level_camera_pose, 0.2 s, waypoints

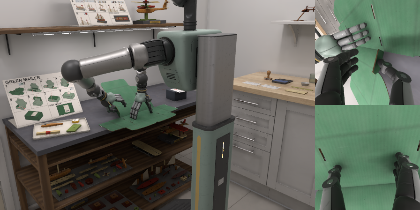R -105 606 1688, -1 100 0, -74 -1 -67, 126, tips 0 -76 145, 23 74 147, 0 74 146, -23 74 147. L -244 537 1630, 50 62 61, -72 69 -11, 47, tips 0 34 145, 23 -31 147, 0 -31 147, -23 -31 147. Base. Camera 1423, 0 31 95, 100 1 0
R474651672499600500426499433126t500500500i500500500m500500500r500500500 L439634658550562561428569489047t500500500i500500500m500500500r500500500 B500500500

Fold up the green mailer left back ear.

R474653672498600500425499434117t500506503i500497501m500498501r500498501 L442634662547561564428569488042t500499500i500505500m500505500r500505500
